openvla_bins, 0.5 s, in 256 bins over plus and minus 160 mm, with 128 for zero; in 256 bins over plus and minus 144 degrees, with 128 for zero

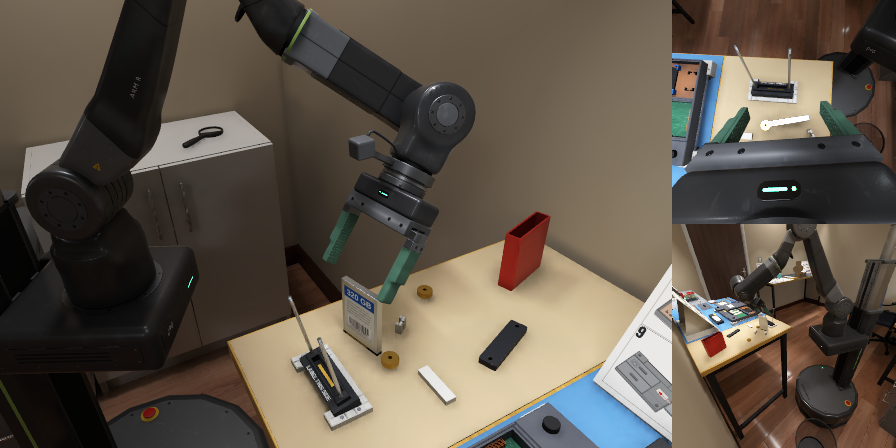R 29 63 627, -44 89 11, -60 -38 70, 102. Base. Camera 504, -4 -86 -51

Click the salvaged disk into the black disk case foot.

87 127 75 141 141 113 246 128 128 128
